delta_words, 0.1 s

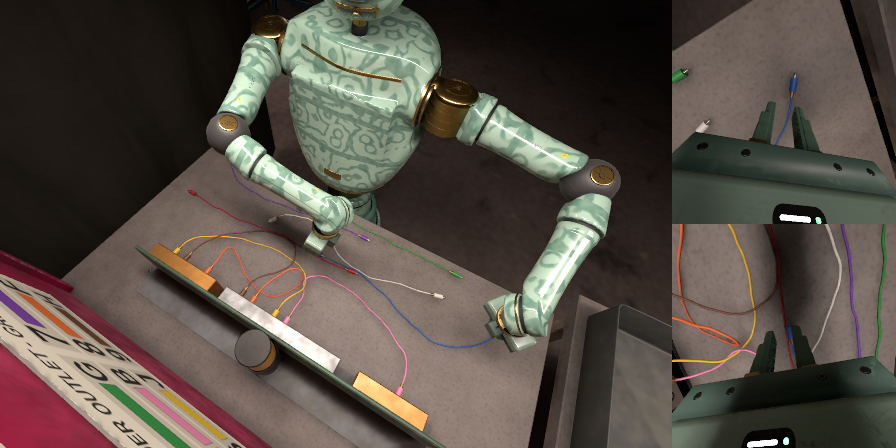R -33 774 401, -23 97 12, 45 0 89, 24. L 433 771 172, 24 97 9, 32 0 -95, 24. Base. Camera 842, 3 85 52, 100 -4 0

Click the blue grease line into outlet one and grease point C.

R right 13 down 1 away 1 cw 1 L right 27 down 2 near 4 ccw 4 B500500500
